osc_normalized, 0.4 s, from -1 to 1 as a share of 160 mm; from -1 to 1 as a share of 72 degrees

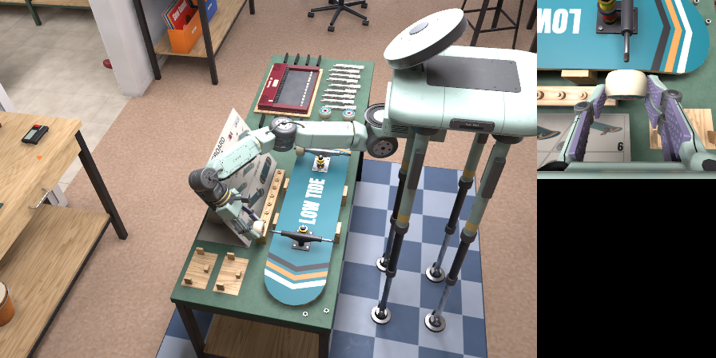R 590 431 117, -57 0 -82, 0 100 0, 52. Base. Camera 237 1330 1346, 21 -66 -72, -97 -24 -7

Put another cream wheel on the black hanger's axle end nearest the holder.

[-0.107, -0.002, 0.004, -0.007, 0.002, -0.021, 0.51, 0.000, 0.000, 0.000]
